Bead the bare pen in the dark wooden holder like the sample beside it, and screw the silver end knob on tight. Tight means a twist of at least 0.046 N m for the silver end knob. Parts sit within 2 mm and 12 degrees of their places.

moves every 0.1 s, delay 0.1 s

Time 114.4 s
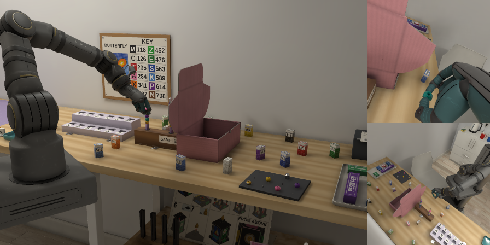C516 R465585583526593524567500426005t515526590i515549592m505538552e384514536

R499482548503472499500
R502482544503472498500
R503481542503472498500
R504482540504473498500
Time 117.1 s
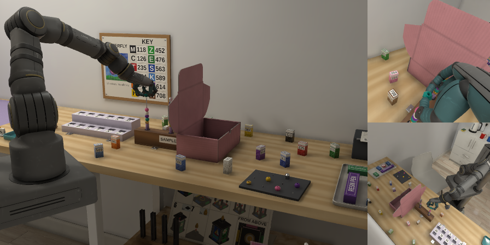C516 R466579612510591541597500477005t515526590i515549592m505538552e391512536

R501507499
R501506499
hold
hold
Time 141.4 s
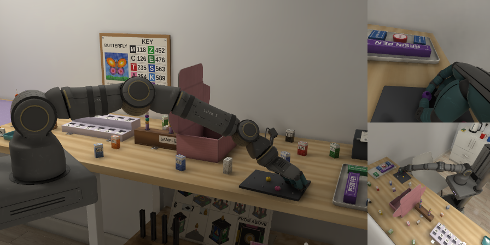C516 R578621510544585529554500416005t514526591i515549592m506536562e467556516

Ri501497498
Rt501505499i501496499m500500497
Ri500496499m500500497
hold
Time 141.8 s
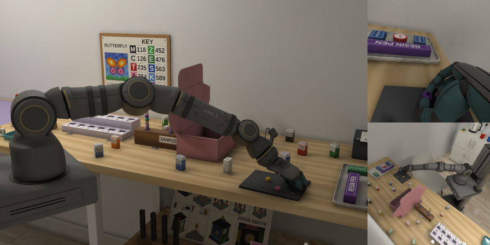C516 R578621510544585529554500416004t515526590i516548591m506536559e467556516

Rt500505498i500495498m500500497
hold
hold
R500493500m500500498
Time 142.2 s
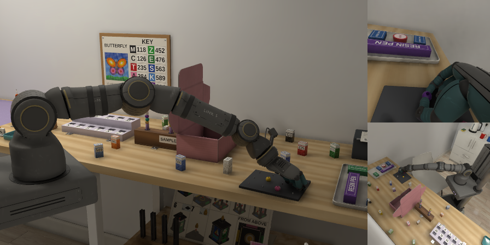C516 R578621510544585529554500416003t515527590i515548592m506536555e467556516

R499485500
R495474501
R487466504
R470465509500501501500i501495497m500501499
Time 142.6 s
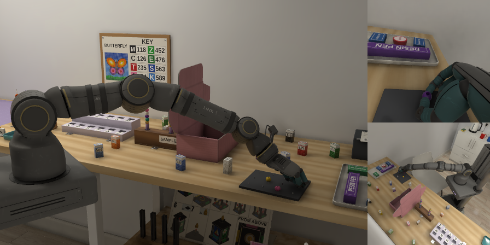C516 R578618510544585529554500416003t515527590i515548592m506536554e467554517

R451469514
R436475518500502502500
R428479519499502502500
R425481520499503502500
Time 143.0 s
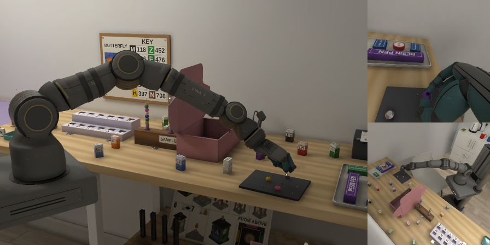C516 R567609514544585528554500416004t515527590i515548592m506537553e459538525

R424481520499503502500
R424481520499503502500e437463525
R424481520499503502500e435467520
R425482520499503503500e433471515
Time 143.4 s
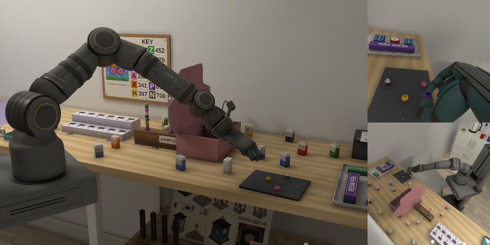C516 R545603520544586527551500414004t515527590i515548592m506537553e441525536

R425482520e431475511
R426482521499502503500
R426482522499502502500
R427483525498503503500
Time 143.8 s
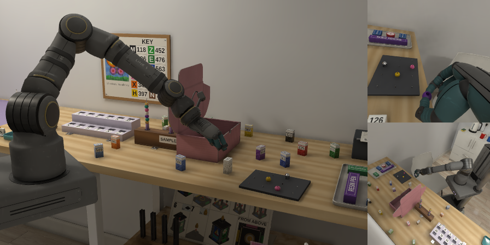C516 R519597528543587525549501413004t515527590i515548592m506537553e415515540

R428484529498503503500
R430485533498502503500
R433486538498502504500
R436487543497501504500e451497482
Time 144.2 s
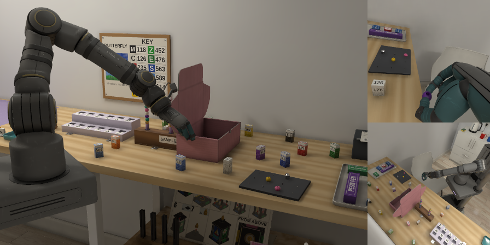C516 R498592536541589522547501412004t515527590i515548592m506537553e395512537

R441489549497501505500
R446492556497500506500
R452493562497499506500
R458493567498496505500
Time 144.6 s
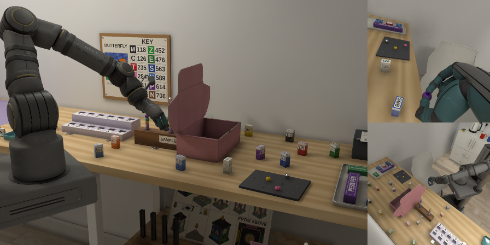C516 R480589551536591520547500412004t515527590i515548592m506537553e385512534

R464492570498491504500
R471490570500485503500
R477488569502480501500
R484485563504477500500
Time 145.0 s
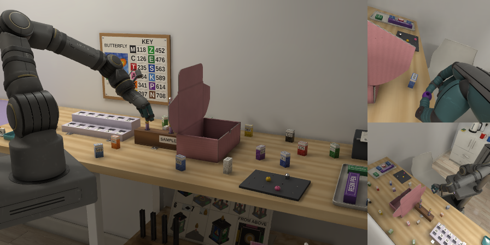C516 R469587571531593521555501416004t515527590i515548592m506537553e383515536

R490484557505475498500
R495483550505474497500
R498483545506473496500
R500483542506473496500
